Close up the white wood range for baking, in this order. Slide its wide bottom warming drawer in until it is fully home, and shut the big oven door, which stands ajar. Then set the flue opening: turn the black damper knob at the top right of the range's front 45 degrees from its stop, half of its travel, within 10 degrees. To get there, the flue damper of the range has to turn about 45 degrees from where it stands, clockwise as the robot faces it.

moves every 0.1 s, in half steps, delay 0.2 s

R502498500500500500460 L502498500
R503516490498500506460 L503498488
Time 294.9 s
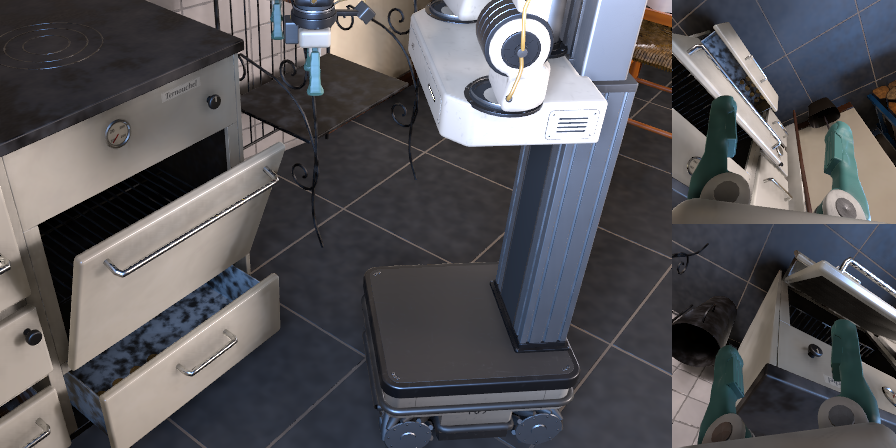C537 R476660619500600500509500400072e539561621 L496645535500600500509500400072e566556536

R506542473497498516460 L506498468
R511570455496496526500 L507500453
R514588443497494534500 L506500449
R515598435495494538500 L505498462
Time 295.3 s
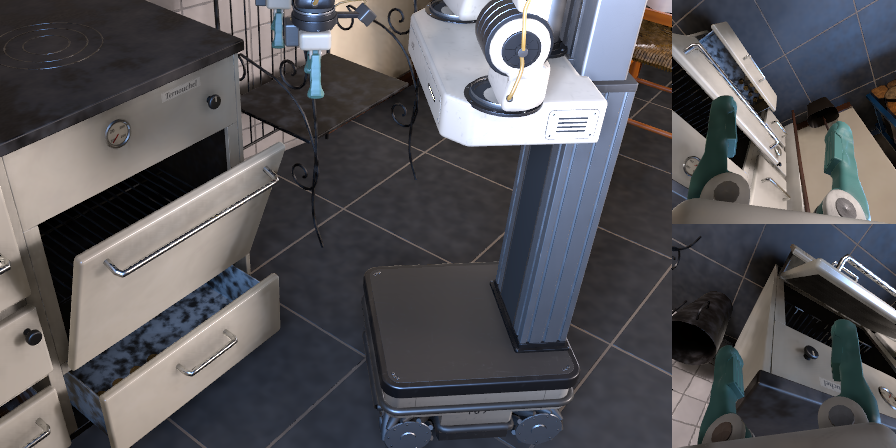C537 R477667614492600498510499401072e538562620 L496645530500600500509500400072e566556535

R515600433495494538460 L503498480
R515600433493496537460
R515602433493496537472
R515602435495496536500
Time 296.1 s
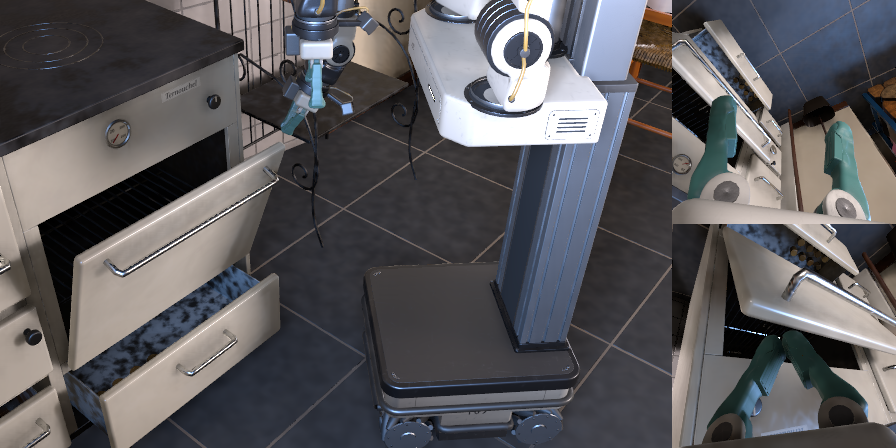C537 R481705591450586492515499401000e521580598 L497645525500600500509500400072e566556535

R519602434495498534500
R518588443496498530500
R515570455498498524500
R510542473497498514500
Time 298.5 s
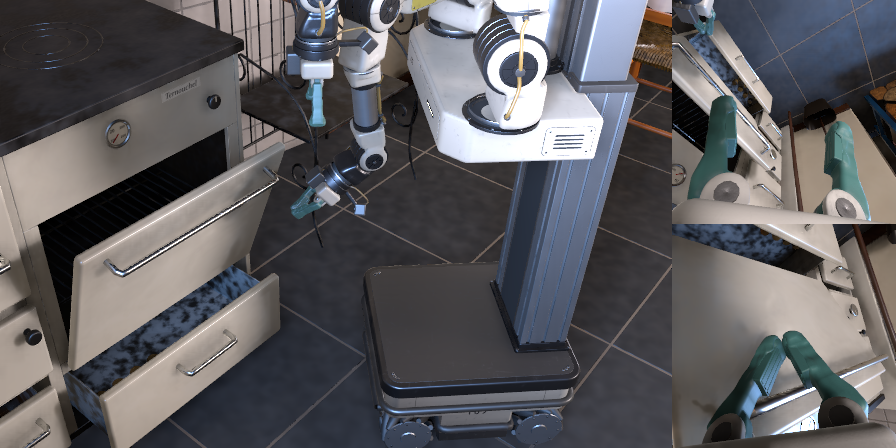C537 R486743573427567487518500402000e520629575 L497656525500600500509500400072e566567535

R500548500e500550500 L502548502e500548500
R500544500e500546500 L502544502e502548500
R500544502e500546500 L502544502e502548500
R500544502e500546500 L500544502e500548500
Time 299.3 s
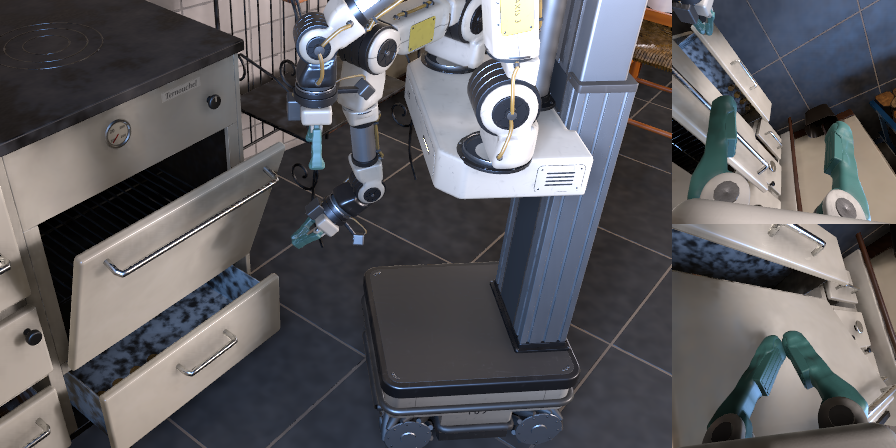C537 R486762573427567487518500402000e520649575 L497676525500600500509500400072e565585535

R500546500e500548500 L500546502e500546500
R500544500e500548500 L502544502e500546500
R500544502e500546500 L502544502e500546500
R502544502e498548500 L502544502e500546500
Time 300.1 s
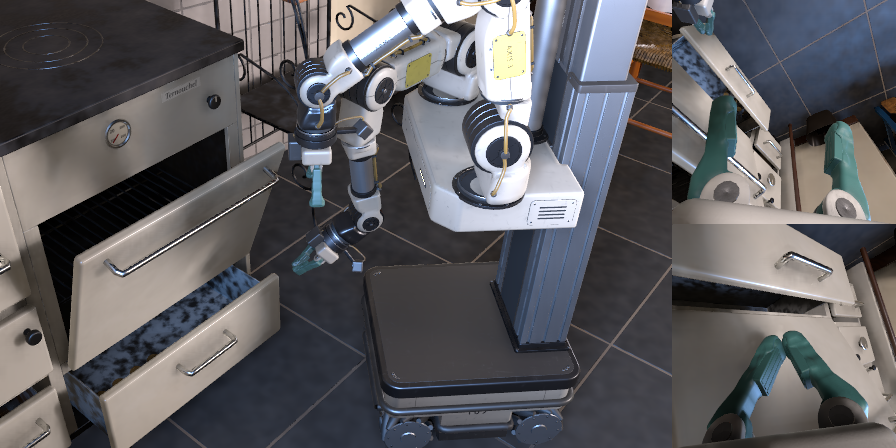C537 R486779573427567487518500402000e520665575 L497693525500600500509500400072e565601535

R502544502e500546500 L500544502e500546500
R500544502e500546500 L502544502e500546500
R502542500e500546500 L502542502e502546500
R500544500e500546500 L502544502e502546500
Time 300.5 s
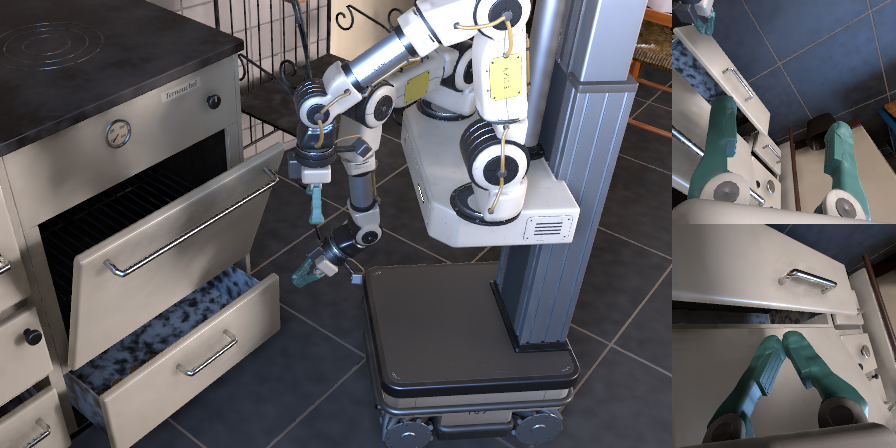C537 R486789573427567487518500402000e520676575 L497703525500600500509500400072e565612535

R500544500e500546500 L502544500e500546500
R500546500e500548500 L500544500e500546500
R502546500e500548500 L500544500e500546500
R502544500e500548500 L500544502e500546500
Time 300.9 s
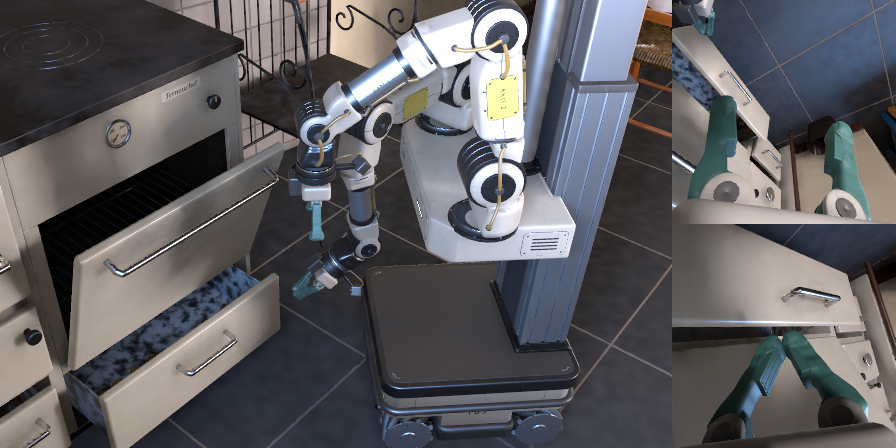C537 R486798573427567487518500402000e520685575 L497712525500600500509500400072e565622535

R500540502e500542500 L502542502e502546500
R500534502e500536502 L502534502e506546500
R500526500e500528502 L502524500e506538502
R500516500 L500516500e504524500
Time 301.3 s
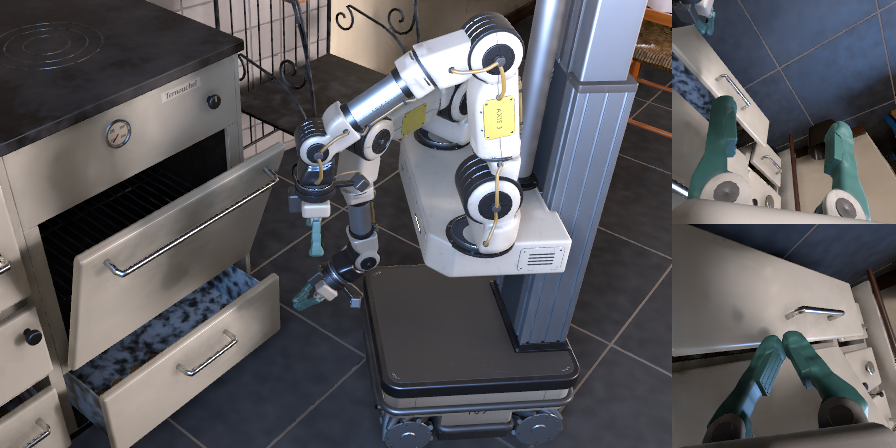C537 R486806573427567487518500402000e520692575 L497720525500600500509500400072e565628535

hold
hold
L502500502
hold
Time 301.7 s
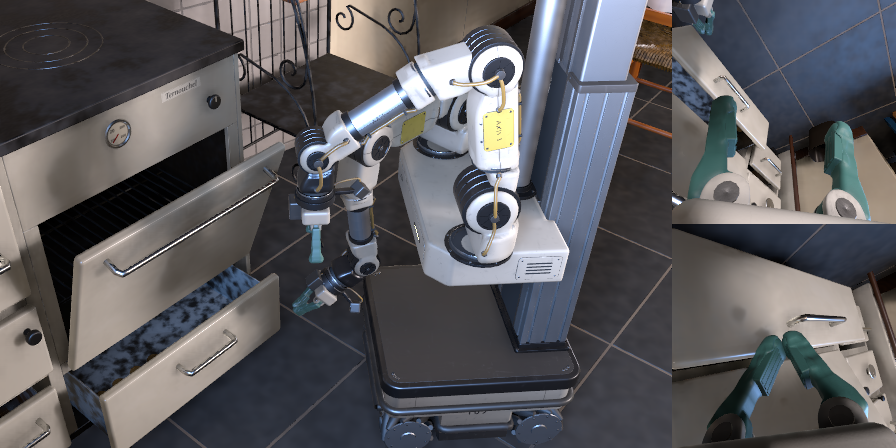C537 R486809573427567487518500402000e520696575 L497722525500600500509500400072e566634535

R502500500
hold
R492504501500504504500
R474512502501510510500
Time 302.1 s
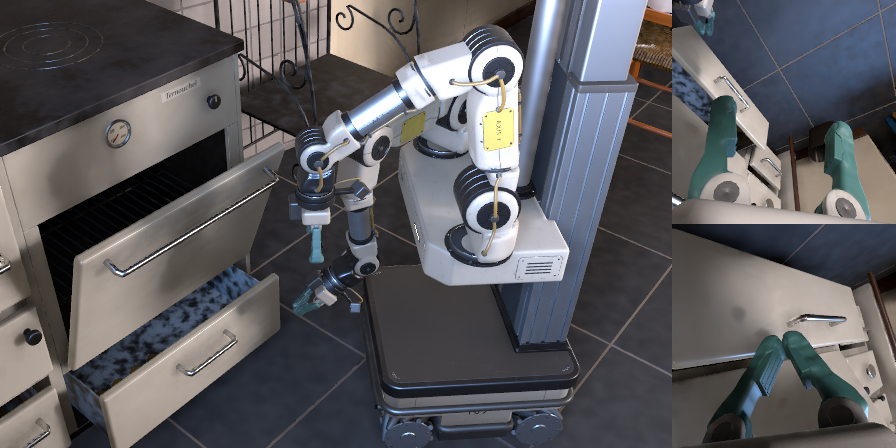C537 R486809573427567487518500402000e520696575 L497722525500600500509500400072e566634535

R452522502499516516500
R434530501500522522500
R422534502500528526500
R418536502500530528500
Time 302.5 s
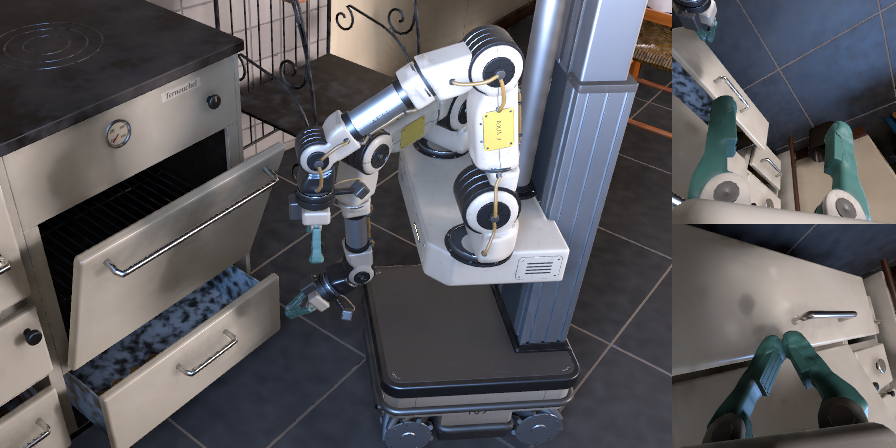C537 R479812573422562492510501401000e520700575 L497722525500600500509500400072e566634535

R418534506500528528500
R421530512500524524500
R424522524499518518500
R429512537499510510500
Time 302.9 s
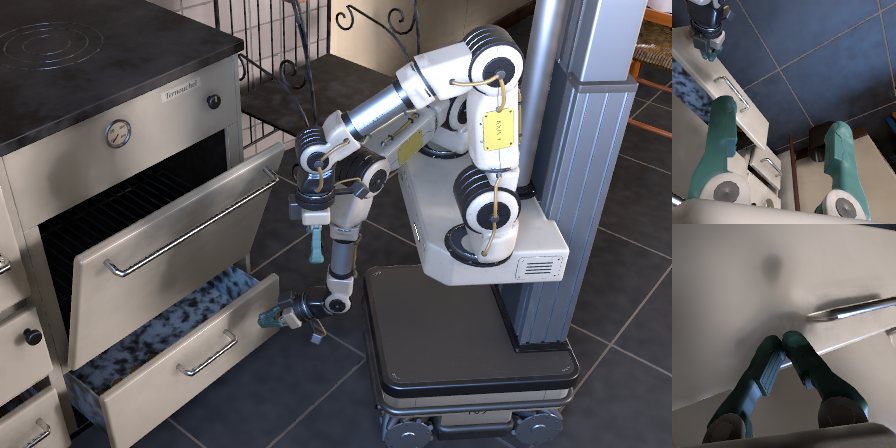C537 R463819574412546509491501400000e519716577 L497722525500600500509500400072e566634535

R435504547
R436498553
R430498559
R430498559
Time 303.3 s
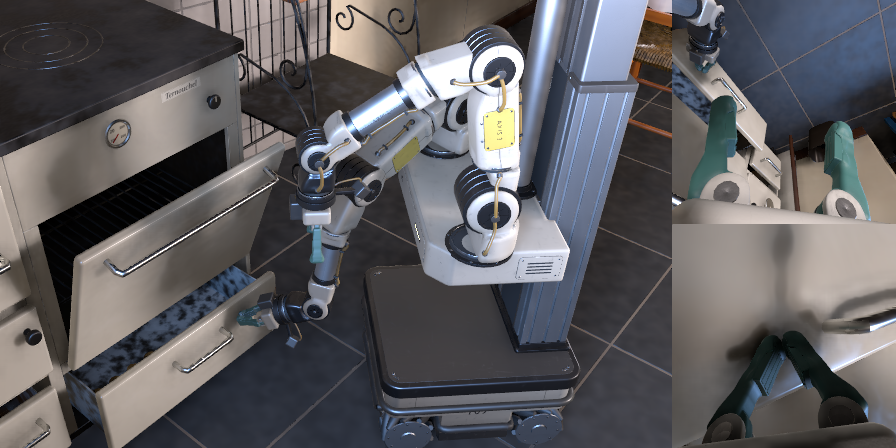C537 R451822580410541514485500401000e518725583 L497722525500600500509500400072e566634535

R436498555
R447496546
R461496537
R468496530
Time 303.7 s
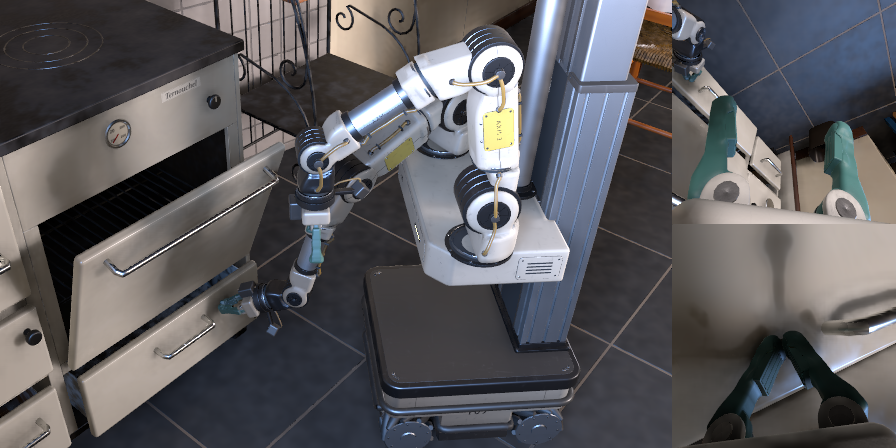C537 R438822591410541514485500401000e513728591 L497723525500600500509500400072e566634535

R476496524
hold
hold
hold
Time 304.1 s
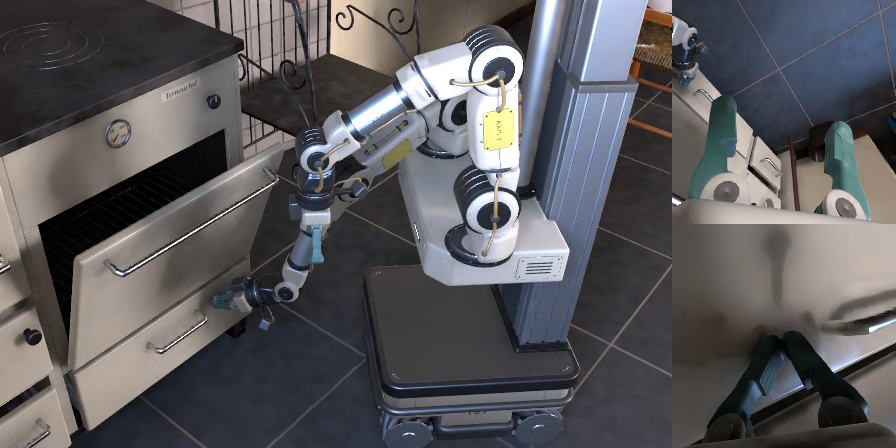C537 R435822593410541513485500401000e512728593 L497723525500600500509500400072e566634535

R483496515
R481496517
hold
hold
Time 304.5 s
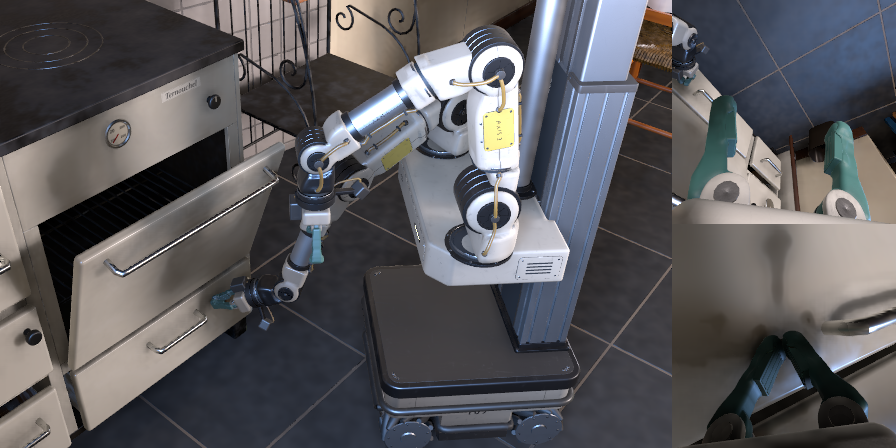C537 R435822593410541514485500401000e513728593 L497723525500600500509500400072e566634535

R502478504502504506500
R525458488503508512500
R550430470505510518500
R565416459505510520500
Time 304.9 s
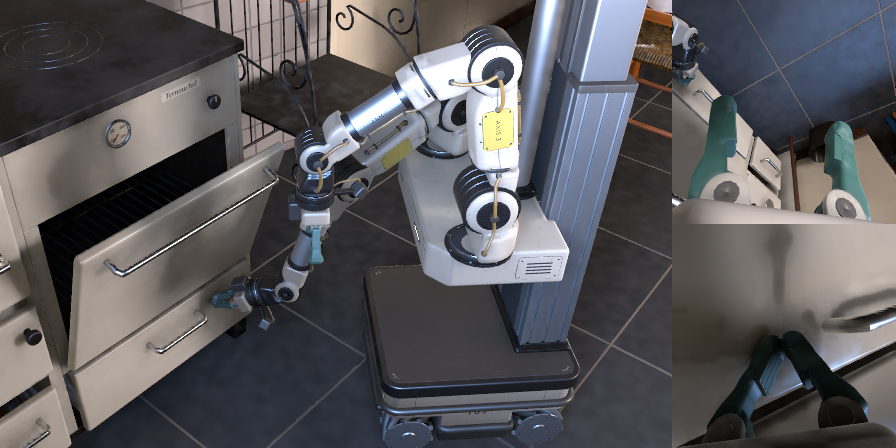C537 R437819593409538516482500402000e512726591 L497723525500600500509500400072e566634535

R561398463505510520500e518424443 L502498500
R552388468505510520500e522416448 L502498500
R544380475508512521500
R539378483508512521500
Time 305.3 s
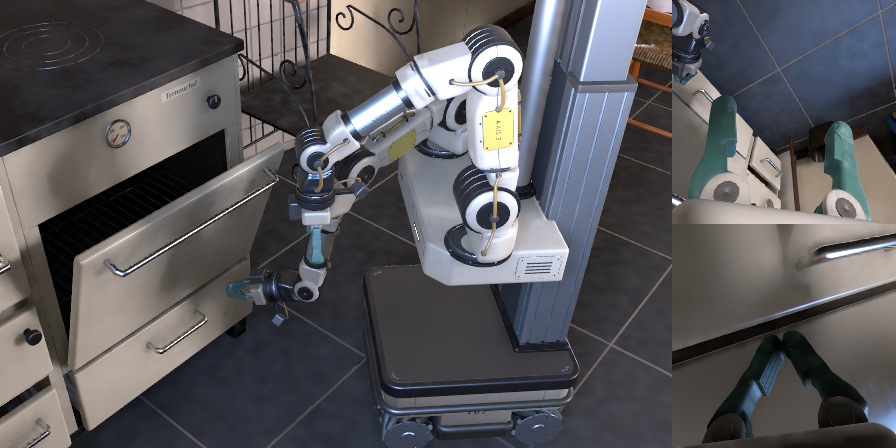C537 R447804587407528522477501403000e514715583 L497723525500600500509500400072e566634535

R537378487508512522500
R537378485506512522500
R539376483506512522500
R539378485505512520500
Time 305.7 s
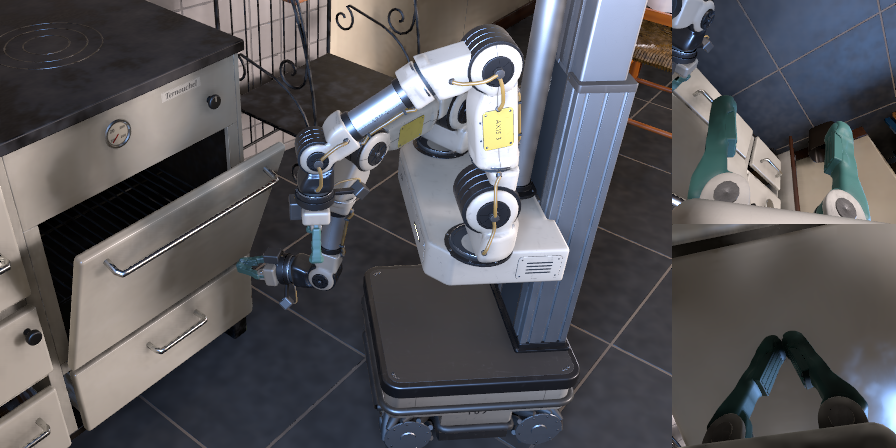C537 R456778582406513530470501405000e520694575 L497723525500600500509500400072e566633535

R537376485506512522500
R533378488506512522500 L502498500
R516392501505510518500
R495408516505508514500
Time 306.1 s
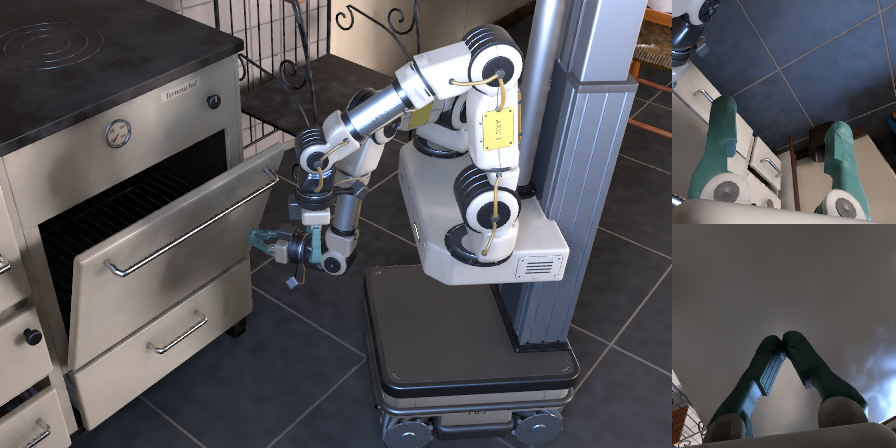C537 R462758580407502536464500407000e524682575 L497723525500600500509500400072e566633535

R468436534
R451460546502502506500
R444474552
R444476552
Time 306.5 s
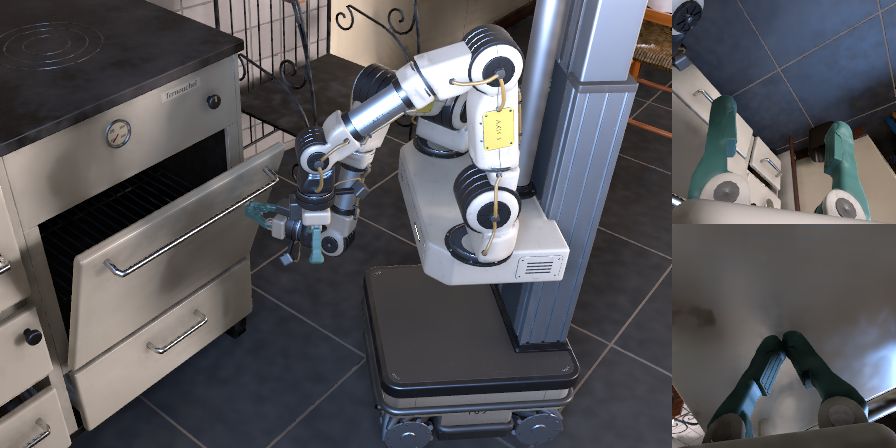C537 R459742583409494540460500408000e527671578 L497723525500600500509500400072e566633535

R430474561
R430478561
R438482557
R447486548
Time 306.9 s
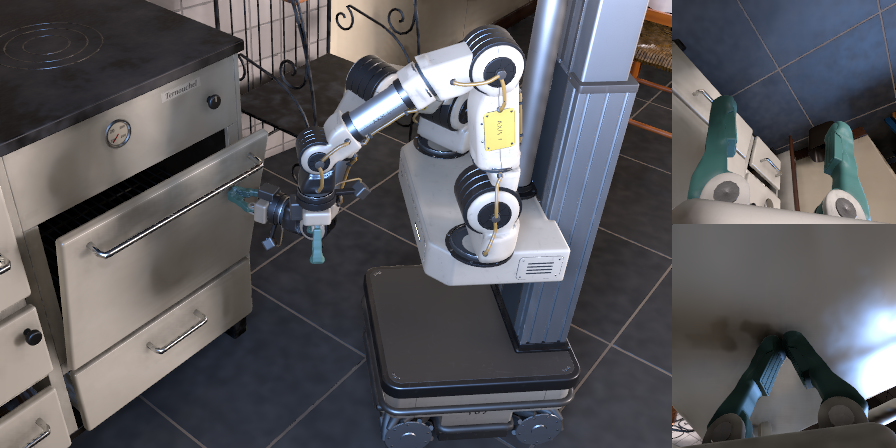C537 R448739593409493540460500408000e523669583 L497722525500600500509500400072e566633535

R457488541
R466490533
R480492522
hold
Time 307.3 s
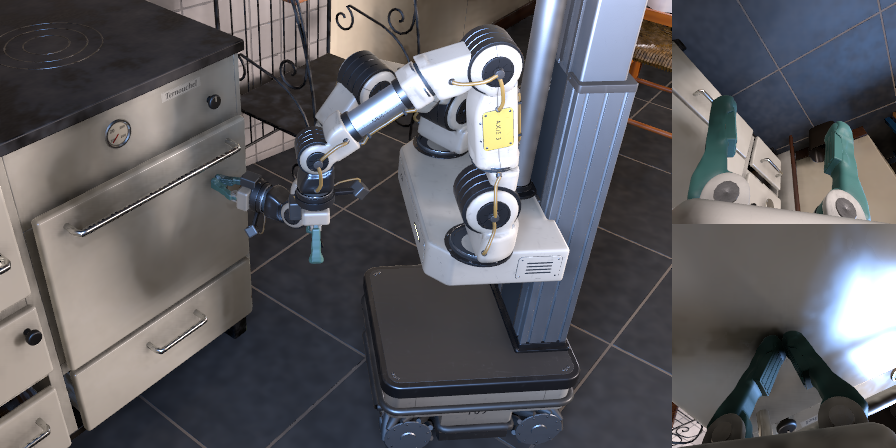C537 R440737599409493540460500408000e520669586 L497723525500600500509500400072e566633535

L500498502
hold
hold
R516488495508504495500
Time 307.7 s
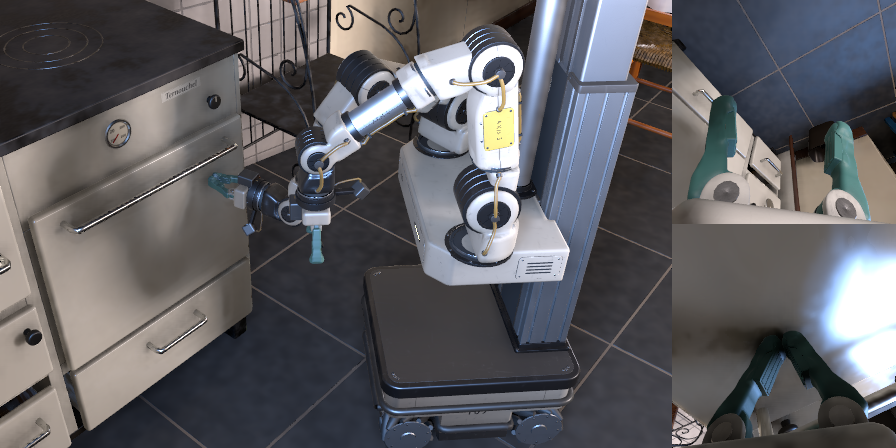C537 R440737600409494540460500408000e520669586 L497722525500600500509500400072e566633535

R540482477515508491500
R567474457523510484500
R575464450529512480540
R565448463530514478540
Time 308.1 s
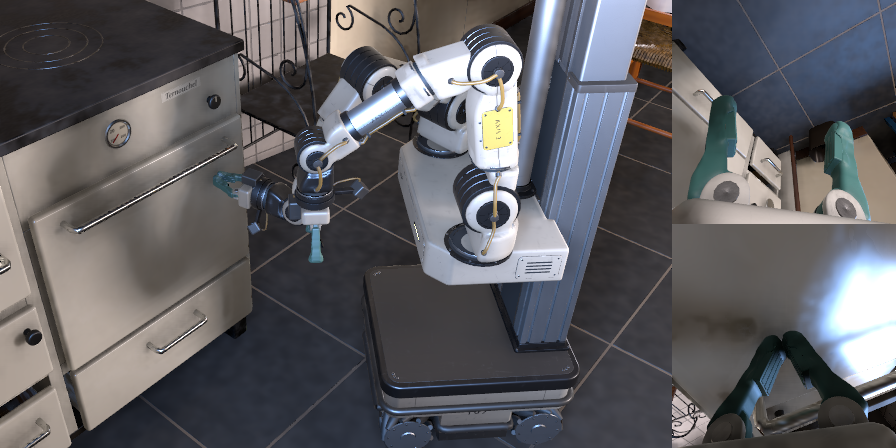C537 R444735597410495543457507410000e522667586 L497722525500600500509500400072e566633535

R551432480530516478540
R532416498530516478540
R521406509530516478535
R513400515530514478500
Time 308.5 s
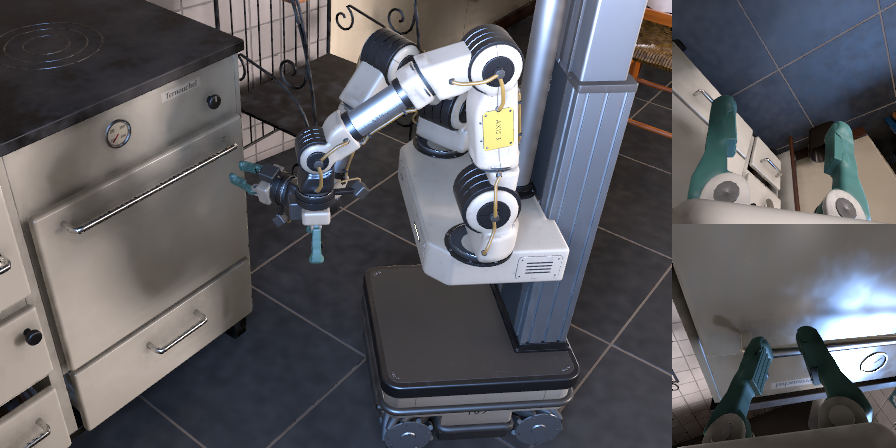C537 R456723591414499551452535419041e533655588 L497723525500600500509500400072e566633535

R510396521530514478500
R500400528531514480500
R487412537529516480500
R463440547525512484500
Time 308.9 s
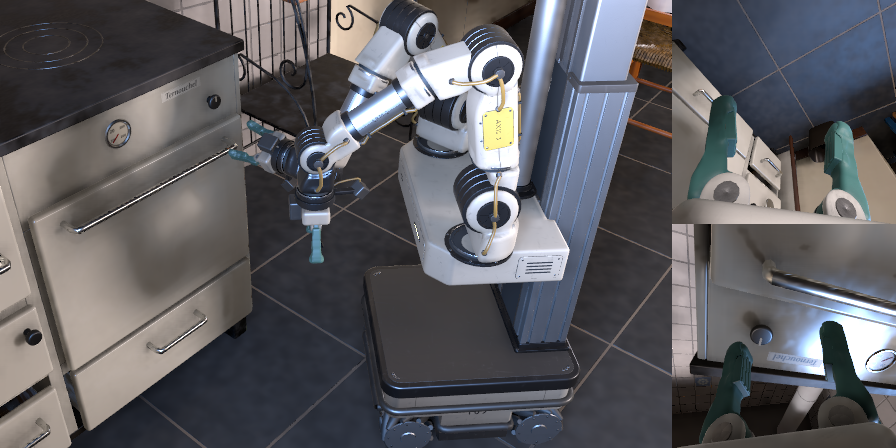C537 R458706594418501557452555431056e539646595 L497722525500600500509500400072e566633535

R448466556519510487500
R446486552512506493500
R453494544506504496500
R460498535
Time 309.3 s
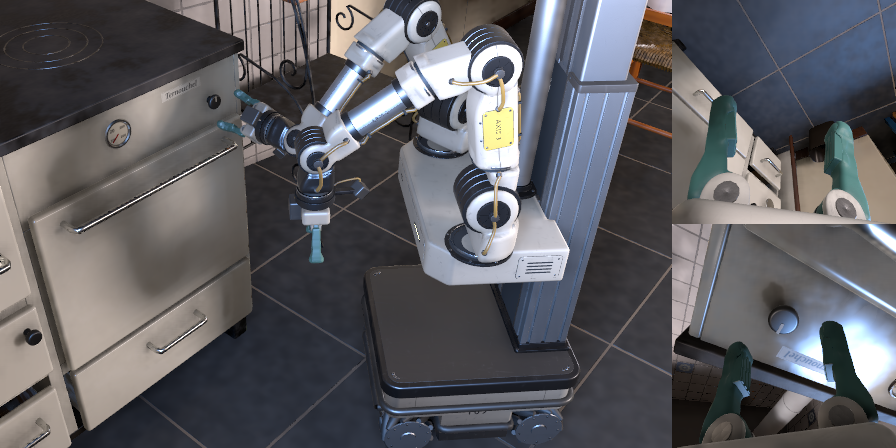C537 R450695603423500564454569444056e541643601 L497722525500600500509500400072e566633535

R468500528
R479500520
hold
hold
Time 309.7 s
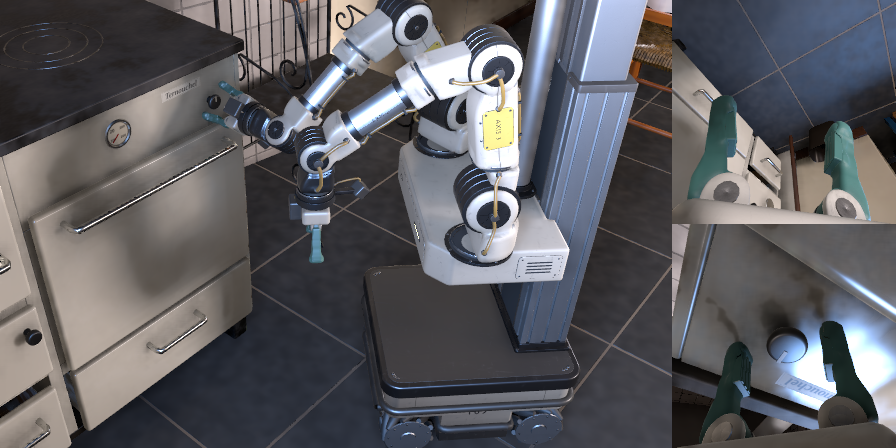C537 R442695610424500565454571446056e537644601 L497722525500600500509500400072e566633535

hold
hold
hold
R502498500500500500460
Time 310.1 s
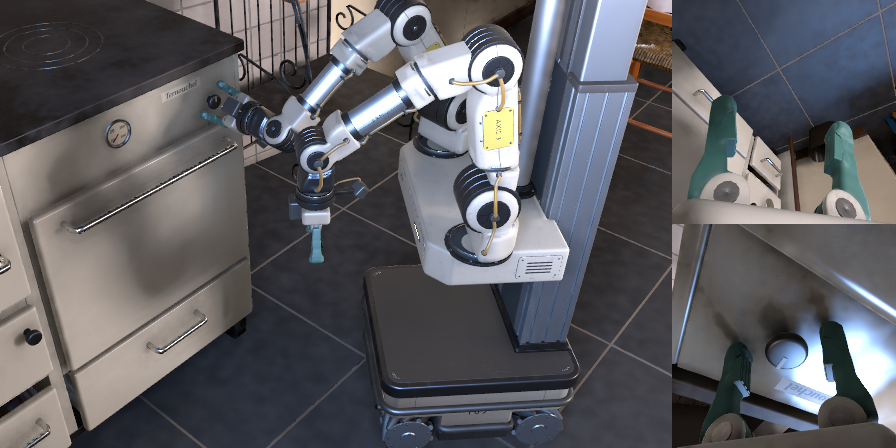C537 R442695610424500565454571446056e536644602 L497722525500600500509500400072e566633535

R502498500500500500460
R502498500500500500460
hold
hold
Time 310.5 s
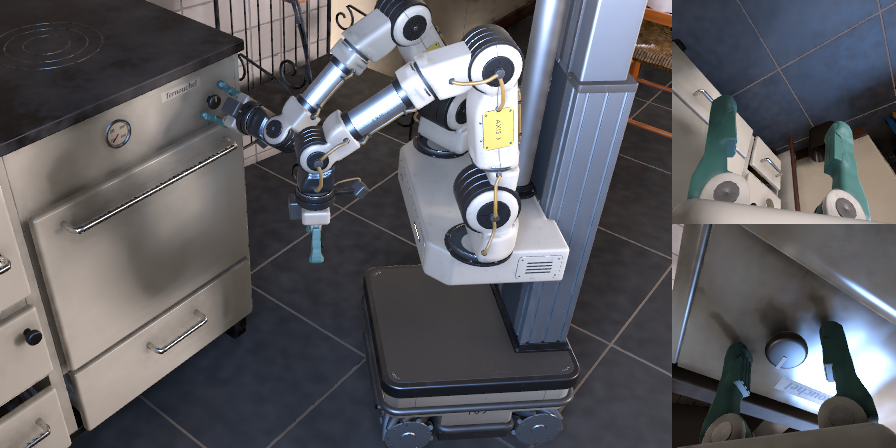C537 R442695610424500565455571446056e536644602 L497722525500600500509500400072e566633535

R502498502500500502463
R502496504500500502500
hold
R502496502492500507500
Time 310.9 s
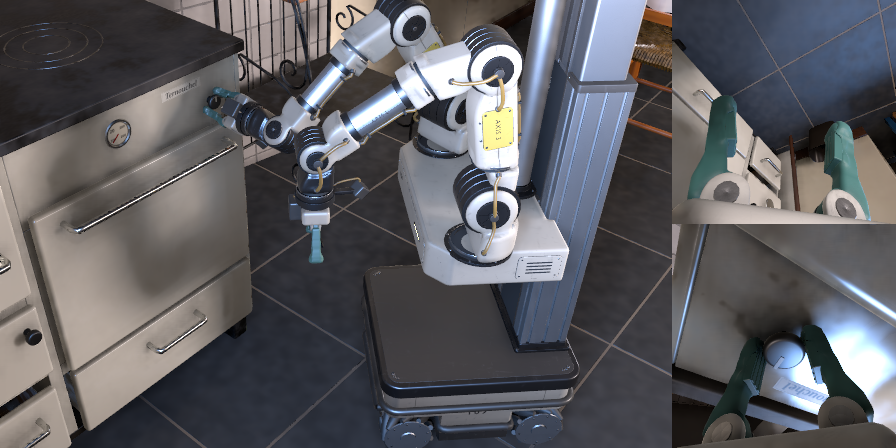C537 R442696610423500564455571446028e536644601 L497722525500600500509500400072e566633535

R502496502479500518500
R502496502466500531500
R502496502455500539500
R502496504449500544500
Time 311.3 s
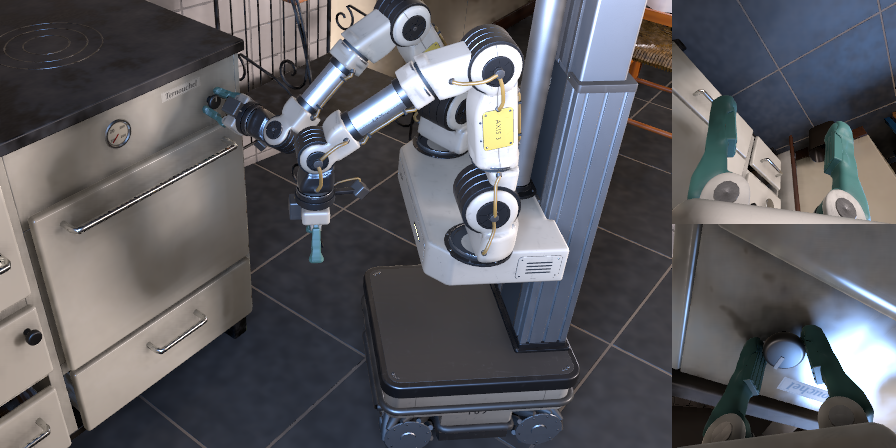C537 R442696610423500564448559438028e536644602 L497722525500600500509500400072e566633535

R502496504447500546500e504502496
R502496504449500544500
R502496504455500539500
R502496504468500528500
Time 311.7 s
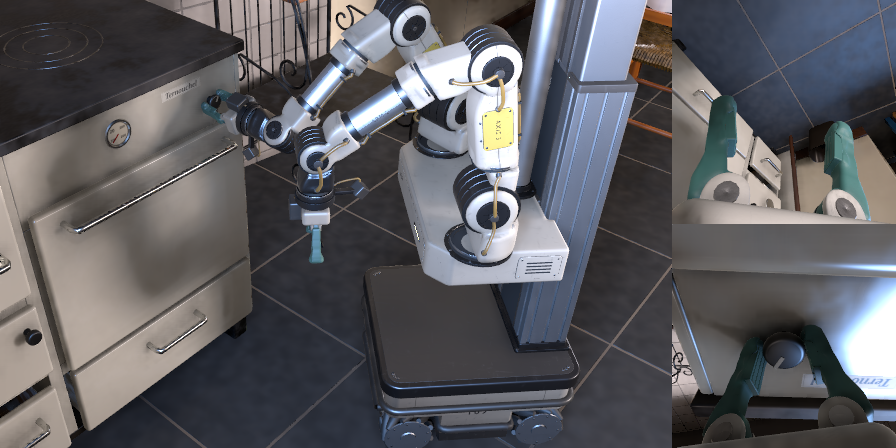C537 R442696610423500564437519425028e537645601 L497723525500600500509500400072e566634535

R502496504483500515500
hold
hold
R502496504498500500518
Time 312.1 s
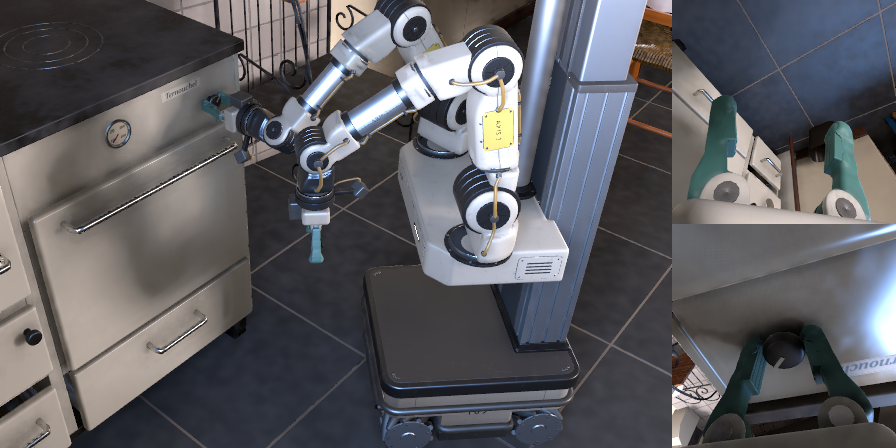C537 R442696610423500564436501423028e537645601 L497722525500600500509500400072e566634535

hold
hold
R502496504500502502500
hold
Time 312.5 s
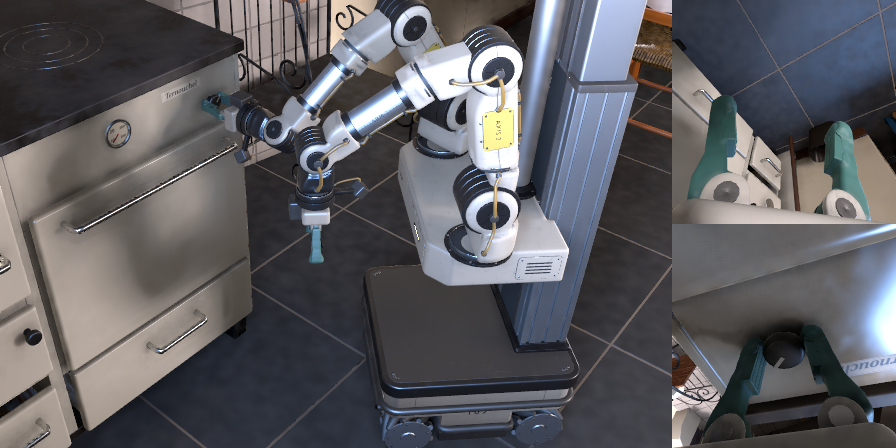C537 R442696610423501564436500423028e537644601 L497722525500600500509500400072e566634535

R502498500500500500500
R506498498500500500526
R523498482
R544498465
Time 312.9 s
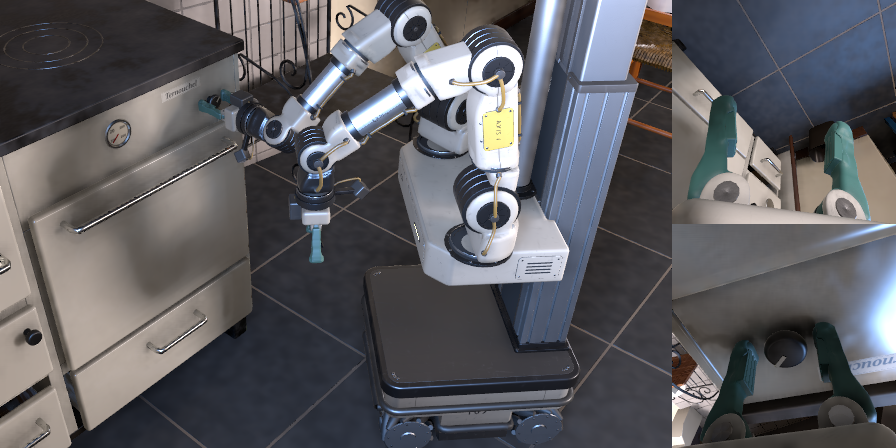C537 R442695610424500565435500424050e537645601 L497722525500600500509500400072e566634535

R566500445
R578498436
R572500443500500500500
R555498456
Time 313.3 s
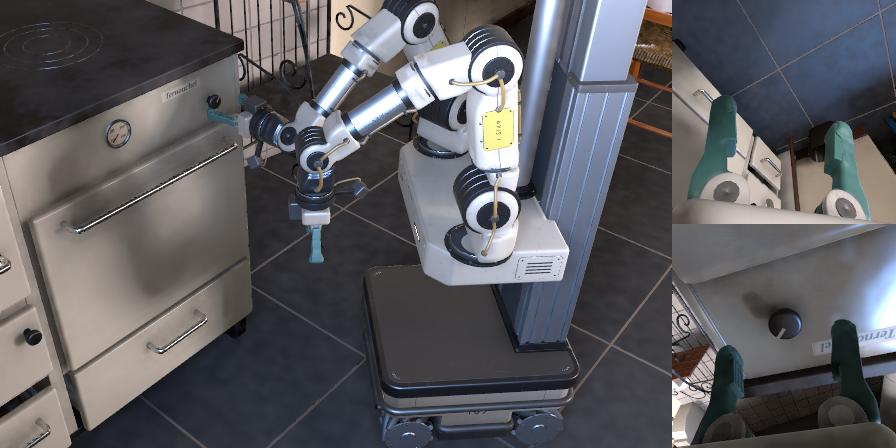C537 R453695601423500564436500423072e541643601 L497722525500600500509500400072e566634535

R530500476
hold
hold
R502498502
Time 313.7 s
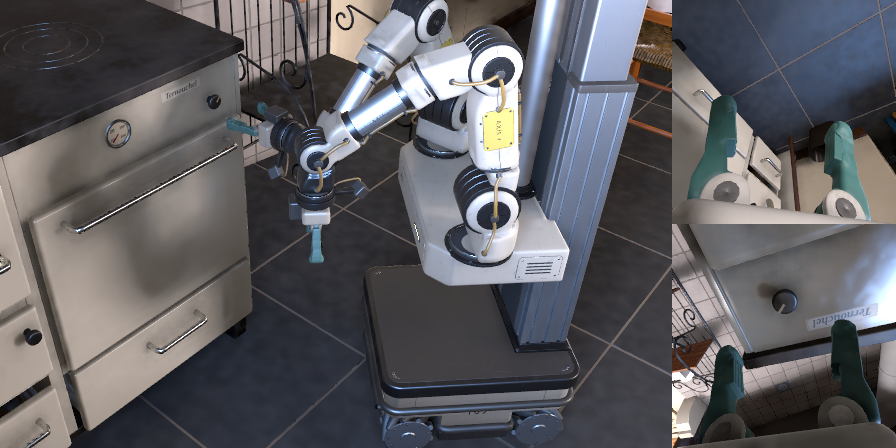C537 R460695595423500564436500423072e544642600 L497722525500600500509500400072e566634535

hold
hold
hold
hold
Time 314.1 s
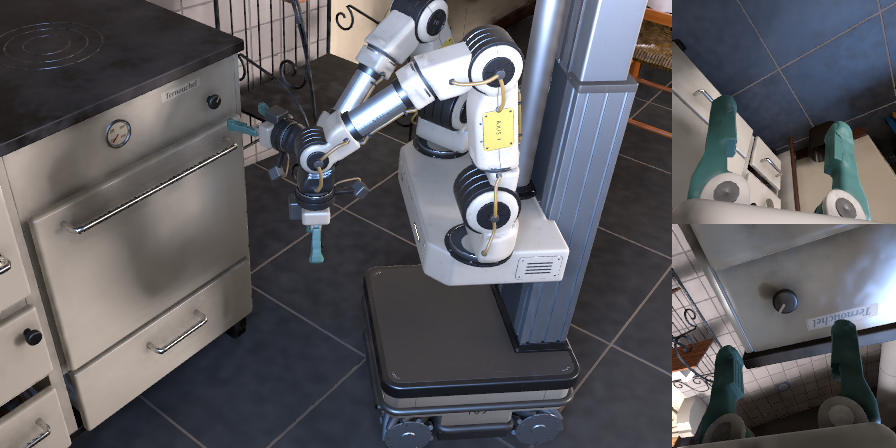C537 R460695595424500564436500424072e544642600 L497722525500600500509500400072e566634535

hold
hold
hold
hold
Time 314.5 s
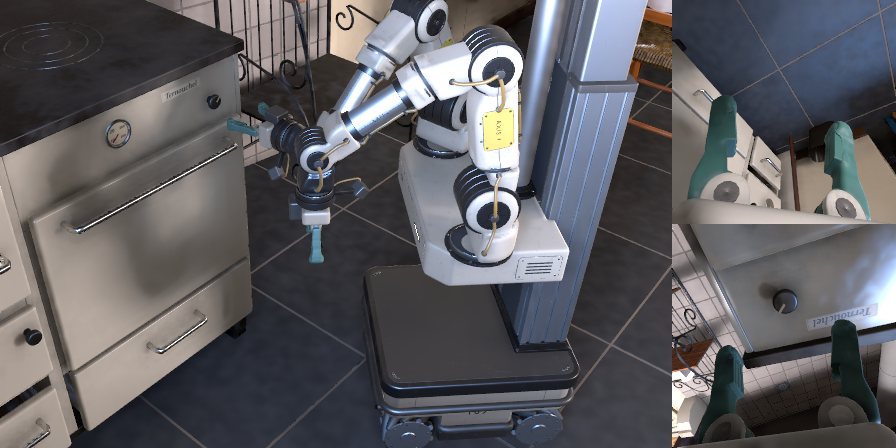C537 R460695595424500564436500424072e544642600 L497722525500600500509500400072e566634535

hold
hold
hold
hold
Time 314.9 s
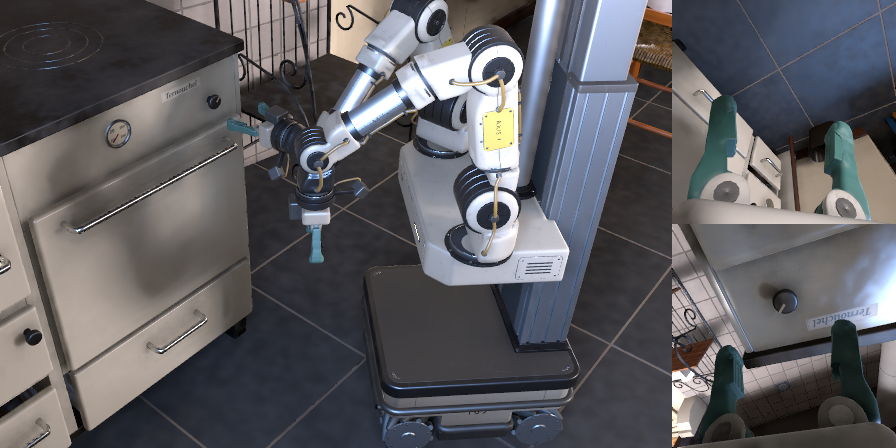C537 R460695595424500564436500424072e544642600 L497722525500600500509500400072e566634535

hold
hold
hold
hold
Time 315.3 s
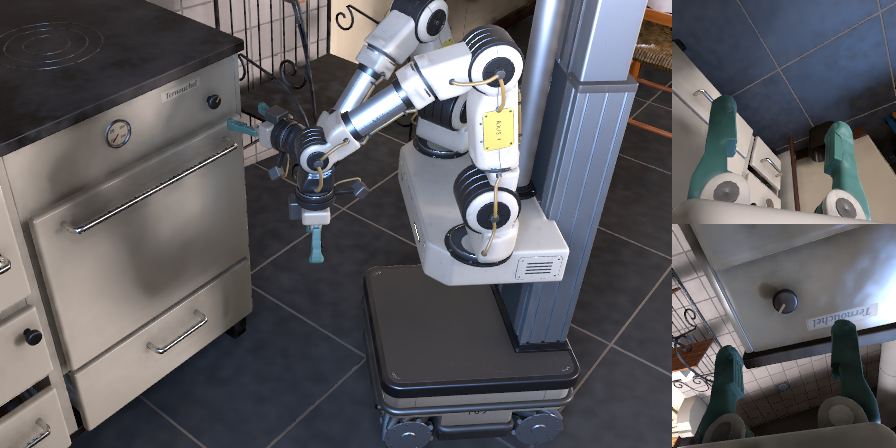C537 R460695595424500564436500424072e544642600 L497722525500600500509500400072e566634535

done
